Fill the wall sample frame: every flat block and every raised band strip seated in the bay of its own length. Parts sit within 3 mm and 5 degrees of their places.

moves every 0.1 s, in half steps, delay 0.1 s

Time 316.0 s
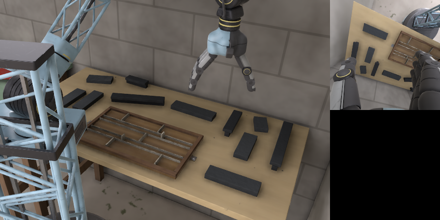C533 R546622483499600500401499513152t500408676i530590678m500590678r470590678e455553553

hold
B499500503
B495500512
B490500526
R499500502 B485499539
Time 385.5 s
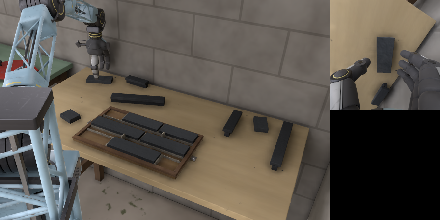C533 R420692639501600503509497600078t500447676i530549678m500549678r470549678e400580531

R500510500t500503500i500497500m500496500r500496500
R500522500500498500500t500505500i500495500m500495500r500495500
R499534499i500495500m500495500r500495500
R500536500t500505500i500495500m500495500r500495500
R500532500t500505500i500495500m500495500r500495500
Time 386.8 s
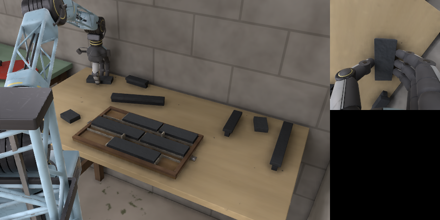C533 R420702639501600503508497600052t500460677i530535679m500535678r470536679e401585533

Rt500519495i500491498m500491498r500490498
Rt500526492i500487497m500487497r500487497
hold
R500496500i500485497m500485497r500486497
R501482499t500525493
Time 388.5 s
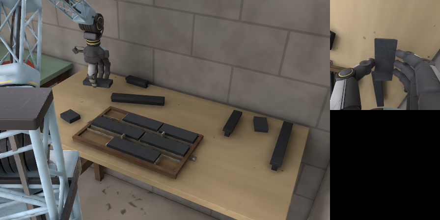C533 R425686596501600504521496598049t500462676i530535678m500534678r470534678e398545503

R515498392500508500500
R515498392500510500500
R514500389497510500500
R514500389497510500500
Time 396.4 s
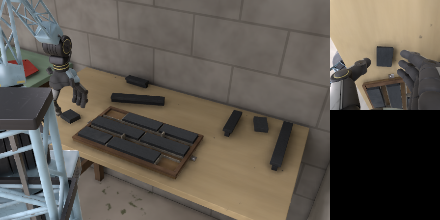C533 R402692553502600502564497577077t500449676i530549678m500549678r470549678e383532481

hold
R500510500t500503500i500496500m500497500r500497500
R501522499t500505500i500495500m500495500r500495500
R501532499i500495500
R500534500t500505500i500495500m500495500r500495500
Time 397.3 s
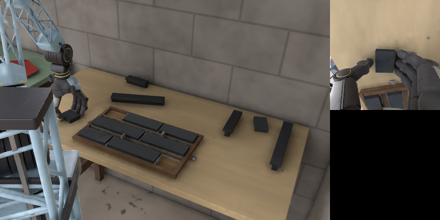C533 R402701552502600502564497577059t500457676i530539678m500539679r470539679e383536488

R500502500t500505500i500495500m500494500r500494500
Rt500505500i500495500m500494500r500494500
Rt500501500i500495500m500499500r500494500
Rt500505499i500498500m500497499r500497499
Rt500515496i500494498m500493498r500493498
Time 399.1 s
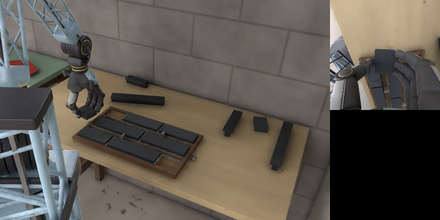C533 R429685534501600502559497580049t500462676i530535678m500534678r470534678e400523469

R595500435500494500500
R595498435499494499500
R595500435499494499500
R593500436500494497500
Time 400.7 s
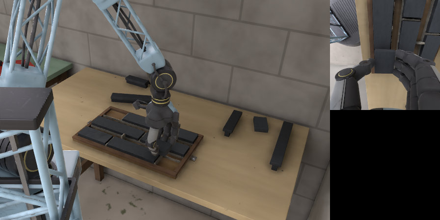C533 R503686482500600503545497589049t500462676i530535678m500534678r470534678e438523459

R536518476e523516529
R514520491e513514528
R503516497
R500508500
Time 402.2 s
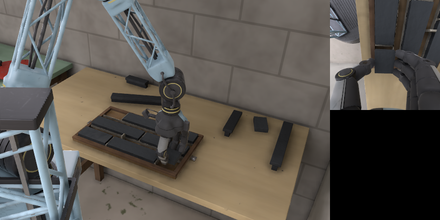C533 R508690479500600503544497590049t500462676i530535678m500534678r470534678e442526465

R494518497
R499520499e511510518
R500522500e508512524
R500518500e507512522
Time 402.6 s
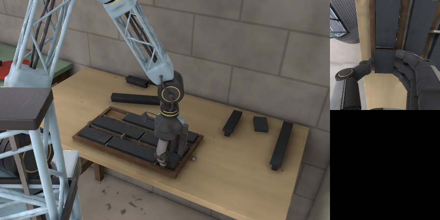C533 R507694478500600503544497590049t500462676i530535678m500534678r470534678e444528468

R500514500
R500508500501500499500
hold
R500500500
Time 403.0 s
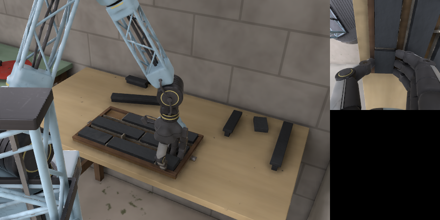C533 R507697478501600503544497590049t500462676i530535678m500534678r470534678e445529470

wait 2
Rt500513497i500493498m500493498r500493498
R500502500t500500499i500499500m500499500r500499500
R499502499t500499500i500501500m500501500r500501500
hold
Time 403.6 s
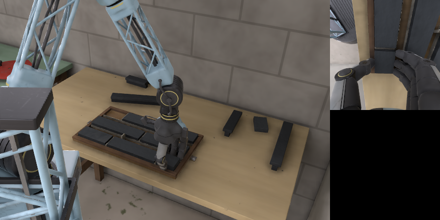C533 R507697478501600503544497590052t500460675i530536678m500535678r470535679e445529470

Rt500499500i500501500m500501500r500501500
Ri500501500m500501500r500501500
Rt500496500i500505500m500505500r500505500
Rt500492501i500508500m500509500r500510500
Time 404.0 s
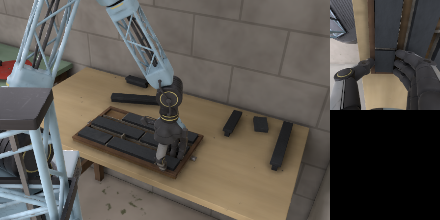C533 R507697478501600503544497590055t500459675i530538678m500537678r470537679e445529470

Rt500489501i500511500m500511500r500512500
Ri500509500m500509500
Rt500495500
hold
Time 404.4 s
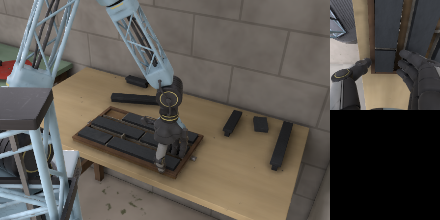C533 R507697478501600503544497590075t500449676i530548678m500548678r470548679e445529470

hold
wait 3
R499498499
hold
R500488500
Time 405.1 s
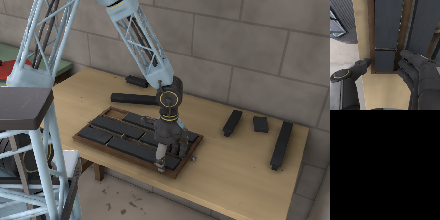C533 R507697478501600503544497590077t500448676i530549678m500549678r470549679e445529470

R501474501
R501452501
R501434501
R501430501
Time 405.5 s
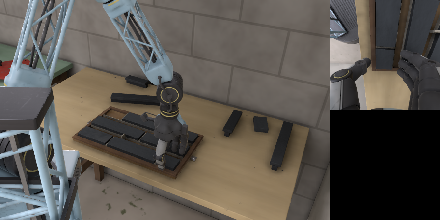C533 R507690478501600504544496590077t500448676i530549678m500549678r470549679e439525465

R500440500
R499462499
R500482500
hold
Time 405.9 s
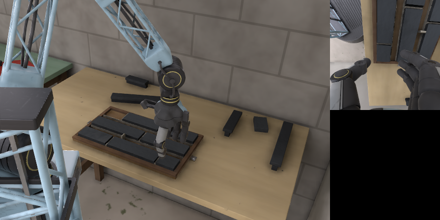C533 R507679478501600504544496590077t500448676i530549678m500549678r470549679e433522459

hold
hold
B500500499
B501500492
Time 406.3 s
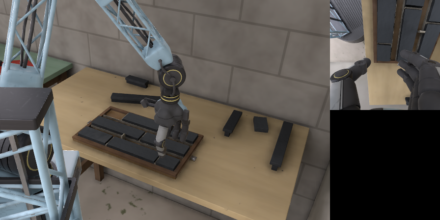C533 R507679478501600503544497590077t500448676i530549678m500549678r470549679e433522459

B502500478
B504500461
R501500498 B505500446
B506500437
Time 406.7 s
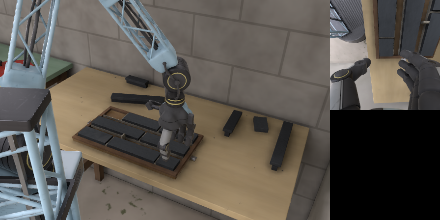C533 R513679470501600503552497585077t500448676i530549678m500549678r470549679e438522458

R500500497 B506500431
B506500431
B506500434
B505500442
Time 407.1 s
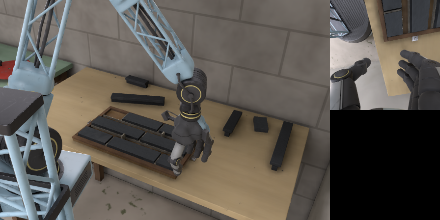C533 R524679451502600503568497574077t500448676i530549678m500549678r470549679e448522454

B504500454
B503500470
R499500502 B502500487
R500500504
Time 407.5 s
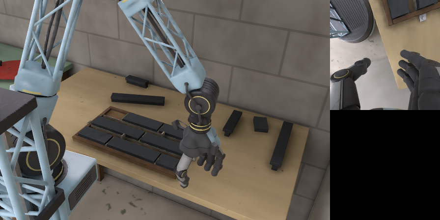C533 R528679441502600503574497567077t500448676i530549678m500549678r470549679e453522451

hold
hold
hold
R510502514500504500500 B500500500
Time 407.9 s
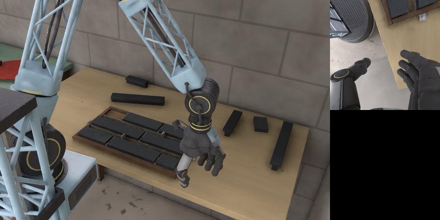C533 R528679442502600503574497567077t500448676i530549678m500549678r470549679e452522452

R522502532500508500500
R541506556500512500500
R553506569500516500500
R563508583500520500500
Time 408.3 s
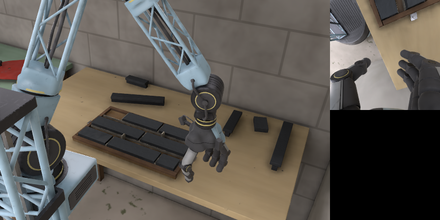C533 R535680451502600502579497561077t500448676i530549678m500549678r470549679e456525459

R566508591500522500500
R568508594500522500500
R568508592501522498500e529544571
R568508592503522499500e527546570
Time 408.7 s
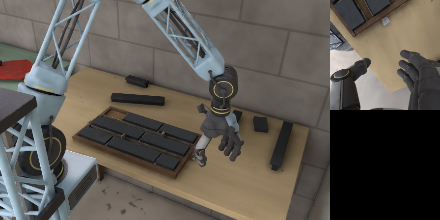C533 R549682470502600501588498548077t500448676i530549678m500549678r470549679e463533474

R568506592503522499500
R570506592501522498500
R568506592501522498500
R568506592501522498500
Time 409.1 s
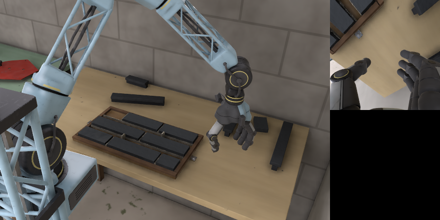C533 R563683488502600501594497533077t500448676i530549678m500549678r470549679e469544487

R568504592503522499500
R568504592503522499500e531564554
R568504592503522499500
R568502592500522500500
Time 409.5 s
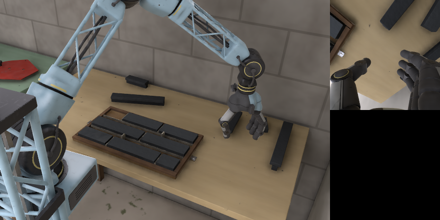C533 R577684507503600500598497518077t500448676i530549678m500549678r470549679e475557498

R571500590500524500500
R571502590501524498500
R568502592503522499500
R568502592503520499500e545582528
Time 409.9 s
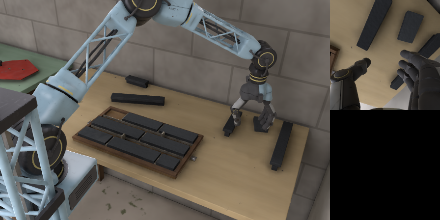C533 R591685526502600499600498501077t500448676i530549678m500549678r470549679e484572506

R569506590503522499500
R562514581501520498500
R550520566501516498500
R532524540503510499500
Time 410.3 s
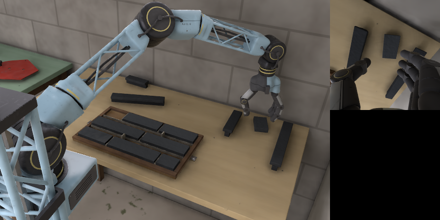C533 R603687542502600498599498488077t500448676i530549678m500549678r470549679e494590509

R516528519
R506520502
R500512500
R500504500
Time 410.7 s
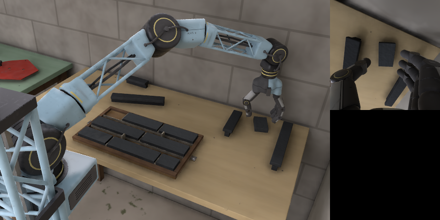C533 R605692545502600499599498486077t500448676i530549678m500549678r470549679e497595509

R500502500
hold
hold
hold
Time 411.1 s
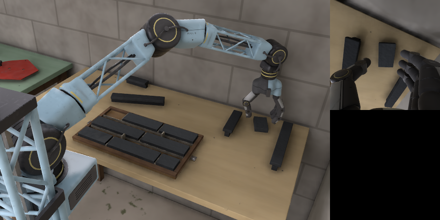C533 R605692545503600500599497486077t500448676i530549678m500549678r470549679e497595509

R503510497t500502500i500498500m500498500r500498500
R507522494t500505500i500495500m500495500r500495500
R507534492
R503536497501500498500t500505500i500495500m500495500r500495500
R500532500t500505500i500495500m500495500r500495500
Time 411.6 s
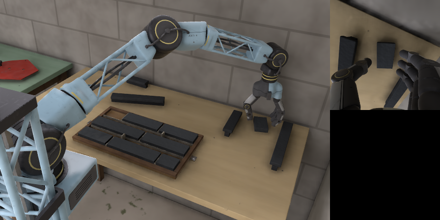C533 R606697544503600500599497486069t500452676i530545678m500545678r470545679e498598509

R500524500t500505500i500495500m500495500r500494500
R501514498t500505500i500495500m500494500r500494500
R500508500t500505500i500495500m500494500r500494500
Rt500505500i500495500m500494500r500494500
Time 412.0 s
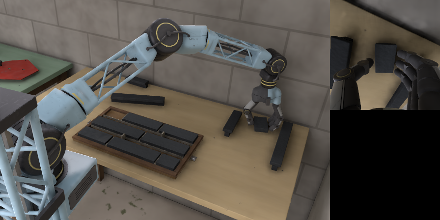C533 R606701543503600500599497486058t500457676i530539678m500539679r470538679e498599509

Rt500506500i500494500m500494500r500494500
Rt500506500i500494500m500494500r500494500
Rt500502499i500499499m500498499r500498499
Rt500511497i500496498m500495498r500495498
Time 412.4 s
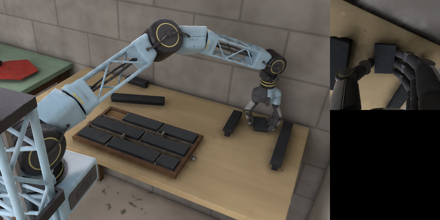C533 R606702544503600500599497486051t500460676i530535678m500534678r470534678e498599509

Rt500520494i500491497m500490497r500490497
Rt500527492i500487497m500487497r500487497
R501488498m500487497r500487497
R501472498t500525493m500486497r500486497
R489448500500498500500e483474504
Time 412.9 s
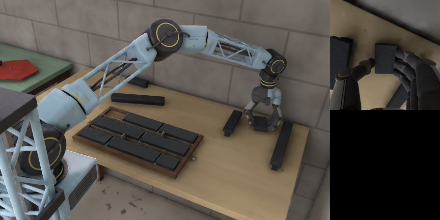C533 R606700544503600500599497486049t500462676i530535678m500534678r470534678e498598509

R471430502500494500500
R442432506500488500500
R417446505498480499500
R395472508498476499500
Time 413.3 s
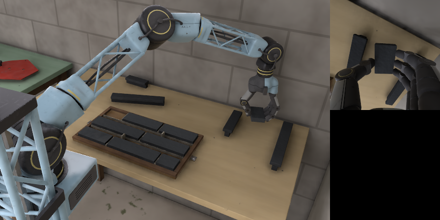C533 R596687544504600500600496494049t500462676i530535678m500534678r470533678e488585511

R386488509497474501500
R382496507499472502500
R384498508499472502500e415434505
R383498510500472500500
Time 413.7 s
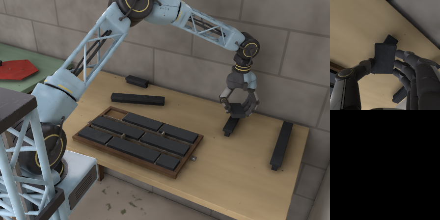C533 R573686546504600501599496513049t500462676i530535678m500534678r470533678e470569513

R384500508497474501500
R384500508497474501500
R386500509497474501500
R385498511499472502500e429450484
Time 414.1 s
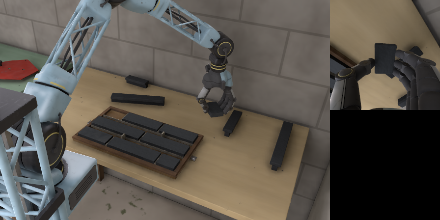C533 R550686547504600501595496531049t500462676i530535678m500534678r470533678e454557511

R384500508499472502500
R384500508499472502500
R384500508499474502500
R386498509500474500500
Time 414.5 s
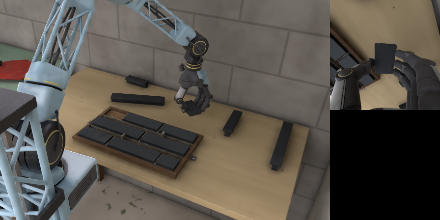C533 R526686549503600502587496549049t500462676i530535678m500534678r470533678e441547506

R386500509500474500500e438464477
R384500508499472502500
R384500508497472501500
R386498509497474501500
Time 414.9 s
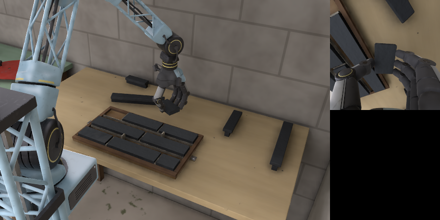C533 R503686551503600502576496565049t500462676i530535678m500534678r470533678e429540501

R384498508499474502500
R386500509499472502500
R386500509500472500500
R384502508500474500500e450482473
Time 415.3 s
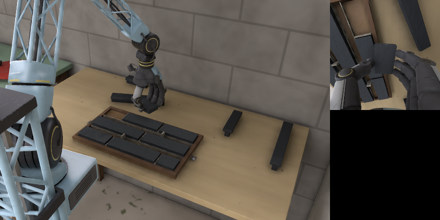C533 R480686552503600503562496578049t500462676i530535678m500534678r470533678e419534494

R384502508499474502500e451484476
R393504507499474502500
R405506507499478502500
R428514503499484502500
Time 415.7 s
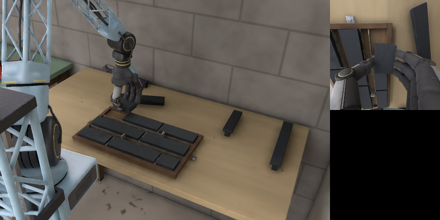C533 R458687554502600503547497588049t500462676i530535678m500534678r470533678e410531490

R458520504499490502500
R482522502
R496516500
R500508500
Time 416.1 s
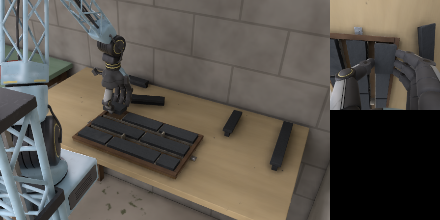C533 R452691554501600502543497590049t500462676i530535678m500534678r470533678e409533491

hold
hold
R500500500
hold
hold
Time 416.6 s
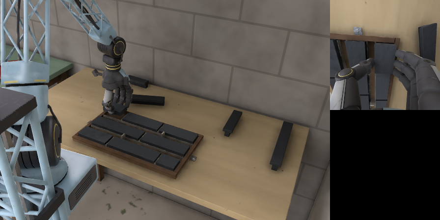C533 R452692554501600502544497590049t500462676i530535678m500534678r470533678e410533492

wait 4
R503504499502500501500
R505508498
R505512498
R501514498
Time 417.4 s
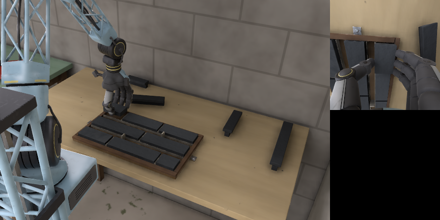C533 R453693554501600503544497590049t500462676i530535678m500534678r470533678e411533493

R500516500
R500518500
R500514500
R500510500
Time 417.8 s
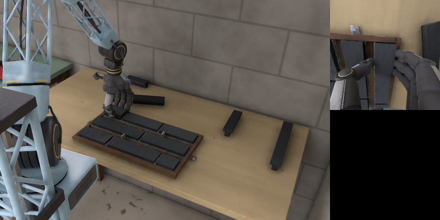C533 R453696554501600503544497590049t500462676i530535678m500534678r470533678e411535495

hold
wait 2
Rt500519495i500491498m500490497r500489497
R499500497t500506499i500497500m500496500r500496500
Rt500499500i500501500m500501500r500501500
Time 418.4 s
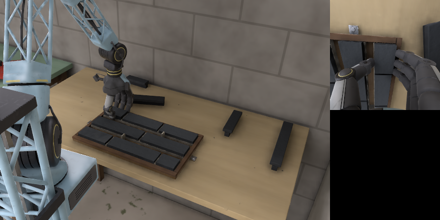C533 R453697554501600503544497590049t500462676i530535678m500534678r470534678e412535495

hold
Ri500501500m500501500r500501500
Rt500499500
Rt500497500i500503500m500503500r500503500
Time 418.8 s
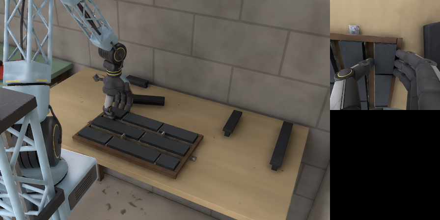C533 R453697554501600503544497590053t500460676i530537678m500536678r470535678e412535495

Rt500494500i500506500m500507500r500508500
Rt500495500i500505500r500509500
Rt500498500i500503500m500503500r500506500
Rr500501500
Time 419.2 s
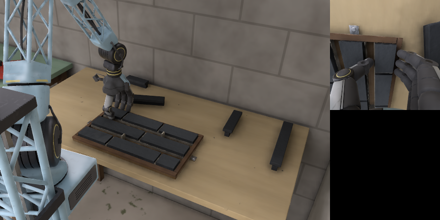C533 R453697554501600503544497590063t500455676i530541678m500542678r470543678e412535495

Rt500501500
hold
R499498497
R501494498
R500482500
R502468507
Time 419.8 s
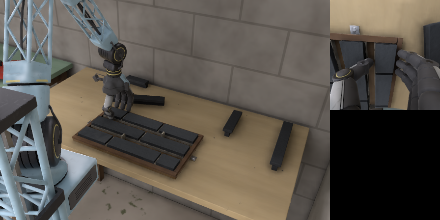C533 R453696554501600503544497590063t500456676i530542678m500542678r470543678e411534494

R503450520
R506442541
R511450568503500499500e485506507
R513470590
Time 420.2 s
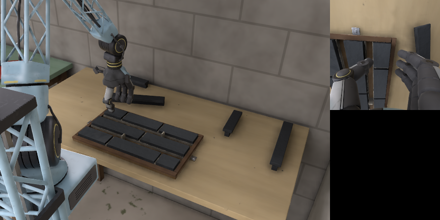C533 R454687559501600504544496590063t500456676i530542678m500542678r470543678e409533491

R515486604503502499500
R516494606503502499500
R516498606503502497500
R514500606503502497500
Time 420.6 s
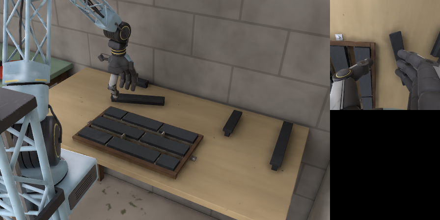C533 R457684580502600505544495589063t500456676i530542678m500542678r470543678e409541503

R516500606505502498500
R517498604e502552556
R517500604504502500500
R513502603505502498500
